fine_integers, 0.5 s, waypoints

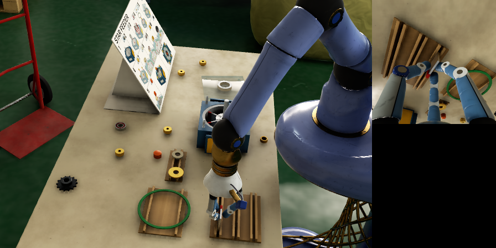R 311 356 53, 0 0 -100, 98 21 0, 12, tips 0 -16 146, 8 5 147, -14 8 146. Base. Camera 167 1191 980, 22 -76 -61, -95 -31 4
31115,35633,5269,-19764,-24399,-15,1213,0,-1597,14644,838,519,14705,-1407,836,14642,0,0,0

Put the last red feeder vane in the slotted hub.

31109,35631,5270,-19763,-24400,-13,0,0,-77,13903,-1102,-695,13326,513,-241,13501,1,-1,0
